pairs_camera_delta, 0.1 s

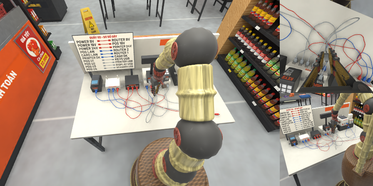R 121 -6 960, -1 58 82, -89 36 -27, 17. Base. Camera 1734, 0 -58 -82

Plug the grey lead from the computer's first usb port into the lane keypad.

position x=+55 y=-24 z=+26 rotation rx=+0.0 ry=+5.3 rz=+6.6 grip=-17 | base forward=+0 left=+0 turn_left=+0.0
